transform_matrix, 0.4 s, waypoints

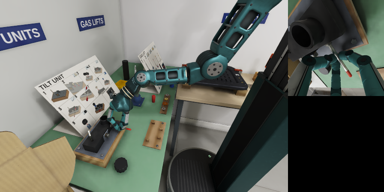R 539 130 76, 13 32 -94, -92 -32 -24, 1, tips 0 -6 149, 13 7 153, -5 3 151. Base. Camera 355 516 529, 14 -81 -57, -99 -16 -1
matrix: 0.374 -0.918 0.134 0.539 -0.893 -0.317 0.321 0.130 -0.252 -0.239 -0.938 0.076; gripper: 0.001; thumb: 0.000 -0.006 0.149; index: 0.013 0.007 0.153; middle: -0.005 0.003 0.151
base: 0.000 0.000 0.000

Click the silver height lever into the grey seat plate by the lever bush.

matrix: 0.374 -0.916 0.145 0.541 -0.894 -0.314 0.318 0.131 -0.246 -0.249 -0.937 0.077; gripper: 0.036; thumb: 0.000 0.018 0.132; index: -0.026 -0.015 0.118; middle: 0.028 -0.016 0.118
